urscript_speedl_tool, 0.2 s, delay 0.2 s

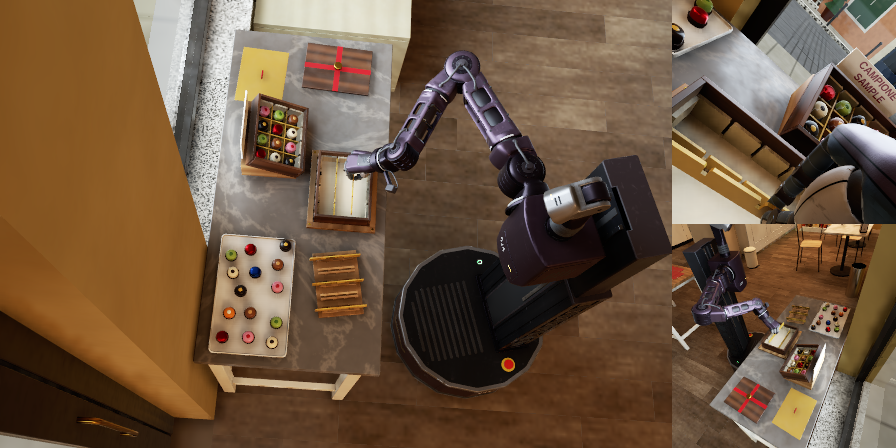R 182 1784 775, -6 100 3, -98 -6 17, 0, tips 12 32 104, 14 44 106, 5 37 59, -8 34 51, -18 33 46. Base. Camera 2683, 7 94 34, 100 -8 0

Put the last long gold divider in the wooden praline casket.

speedl(in_tool([0.006, -0.005, 0.021, 0.00, 0.05, 0.00]), a=5)
rq_move(255)
set_thumb([0.000, 0.000, 0.000])
set_index([0.000, 0.000, 0.000])
set_middle([0.000, 0.000, 0.000])
set_ring([0.000, 0.000, 0.000])
set_little([0.000, 0.000, 0.000])
set_base([0.000, 0.000, 0.00])
